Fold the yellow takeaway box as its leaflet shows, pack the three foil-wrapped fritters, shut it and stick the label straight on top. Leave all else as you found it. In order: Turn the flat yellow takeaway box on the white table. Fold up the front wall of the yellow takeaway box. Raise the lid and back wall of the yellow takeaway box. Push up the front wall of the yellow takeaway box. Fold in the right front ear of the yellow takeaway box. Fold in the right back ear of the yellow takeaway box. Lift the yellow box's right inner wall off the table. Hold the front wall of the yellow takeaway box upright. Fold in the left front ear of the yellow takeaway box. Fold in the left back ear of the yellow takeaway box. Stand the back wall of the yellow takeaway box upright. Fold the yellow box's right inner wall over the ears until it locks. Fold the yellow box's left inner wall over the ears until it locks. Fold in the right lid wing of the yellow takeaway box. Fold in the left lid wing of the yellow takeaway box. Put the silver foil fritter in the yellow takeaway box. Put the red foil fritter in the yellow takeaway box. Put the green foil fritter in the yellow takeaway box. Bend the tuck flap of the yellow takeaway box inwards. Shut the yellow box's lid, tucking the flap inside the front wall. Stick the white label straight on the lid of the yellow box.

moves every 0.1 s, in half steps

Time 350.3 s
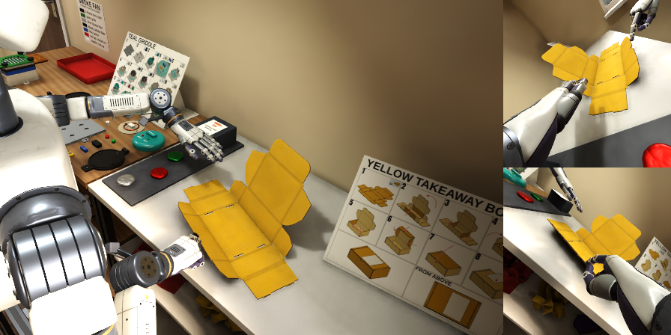C536 R472683403518594529550466579000t532578595i529610621m505540564r490538559l478538554e467665290 L464674501520597487419524553030t555397575i527357597m504347602r483355597l460377585e360632496

hold
R500500498
hold
hold
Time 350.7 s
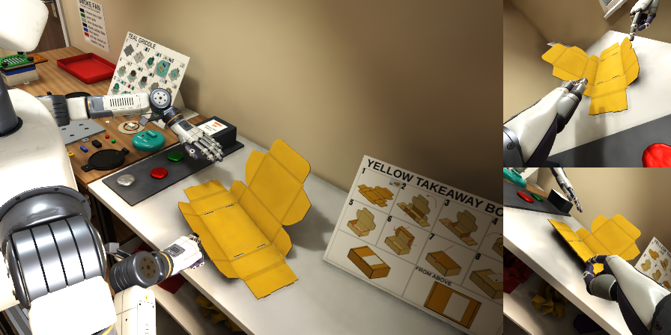C536 R472683403518594529550466579000t532578595i529610621m505540564r490538559l478538554e467665290 L464674501520597487419524553030t555397575i527357597m504347602r483355597l460377585e360632496

Ll500498498
Lt500500501i500502502m500502503
Lt500506507i502505506m500528520r500513511l500500499
Lt495513513i502517516m501584518r503561524l503527518
Lt487519516i502529522m501607477r506600495l512570513
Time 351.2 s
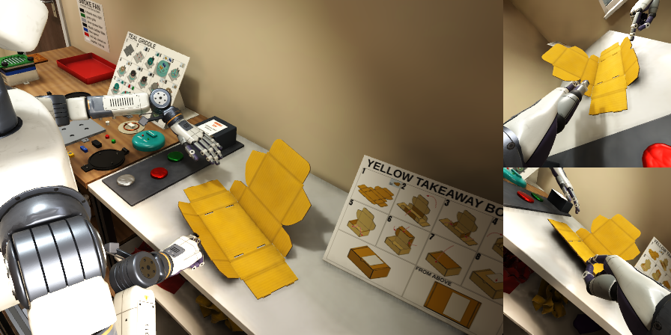C536 R472683403518594529550466579000t532578595i529610621m505540564r490538559l478538554e467665290 L464674501520597487419524553015t554402582i528363604m504381624r483375613l461381590e360632496

Lt479518512i501525517m501578445r507589452l517583478
Lt484512507m500531446r503546439l513556451
Lt490507502i500507503l508518461
Lt498503500m500500492l503500483
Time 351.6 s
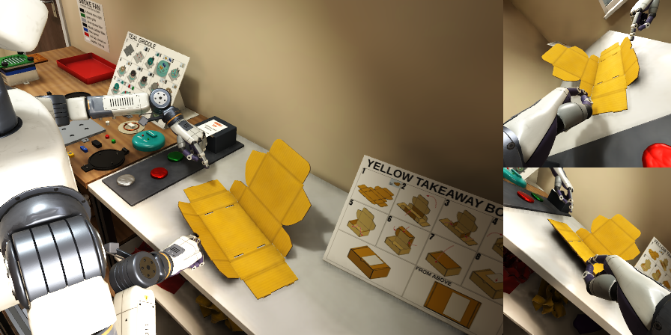C536 R472683403518594529550466579000t532578595i529610621m505540564r490538559l478538554e467665290 L464674501520597487419524553000t534420594i529388621m505460567r490463562l478464560e360632496

Lt499502501m500500497l501500497
L515504477500502500500t500502501r500499499l500500498
L538510436500506500500m500500499l500500498
L556514406500508500500e540524496
